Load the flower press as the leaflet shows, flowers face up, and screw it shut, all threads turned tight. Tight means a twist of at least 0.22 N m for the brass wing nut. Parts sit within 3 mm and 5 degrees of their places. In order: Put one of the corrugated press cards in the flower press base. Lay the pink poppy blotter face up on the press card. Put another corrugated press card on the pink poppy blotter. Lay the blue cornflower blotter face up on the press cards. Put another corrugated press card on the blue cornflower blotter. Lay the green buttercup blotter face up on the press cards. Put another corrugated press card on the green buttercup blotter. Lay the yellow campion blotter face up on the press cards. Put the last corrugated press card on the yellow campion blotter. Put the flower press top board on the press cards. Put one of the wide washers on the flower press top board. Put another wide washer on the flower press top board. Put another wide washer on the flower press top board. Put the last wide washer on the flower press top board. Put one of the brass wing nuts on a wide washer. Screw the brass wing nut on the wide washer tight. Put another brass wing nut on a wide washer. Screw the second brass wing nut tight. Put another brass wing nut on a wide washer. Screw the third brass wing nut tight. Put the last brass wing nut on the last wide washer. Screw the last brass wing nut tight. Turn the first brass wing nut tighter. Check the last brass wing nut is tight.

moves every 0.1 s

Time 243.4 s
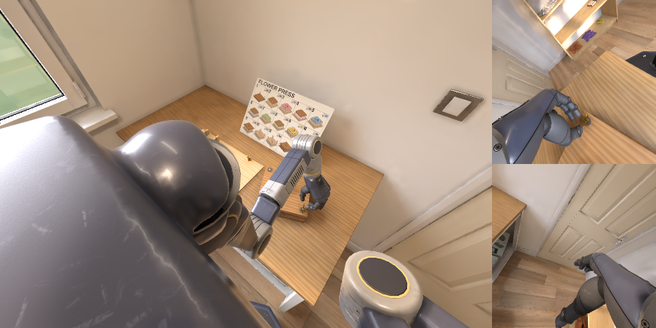C550 R611612229500600500585500552096t515488623i521606624m504606625r487607622l472604602e542587263 L550664345486598514432480571016t515469624i524438625m507438625r490459566l478461559e498628302 E558550

L499499499
L499500499
hold
hold
hold
L500499498
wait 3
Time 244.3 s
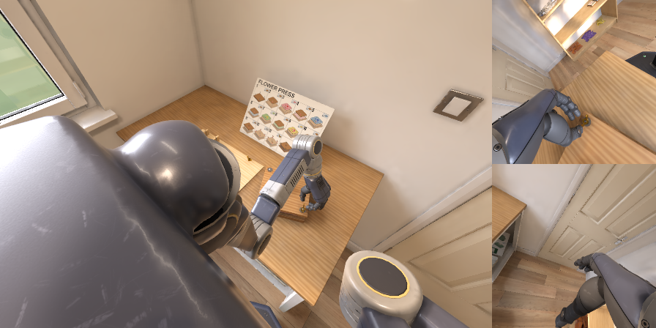C550 R611612229500600500585500552096t515488623i521606624m504606625r487607622l472604602e542587263 L550664345486598514432480571016t515469624i524438625m507438625r490459566l478461559e498628302 E558550

L495493505500493499500t500505500i500495500m500495500
L490486513500485498500
L483482523500477497500t500504500
L477481533501472496500
L471485542501470496500
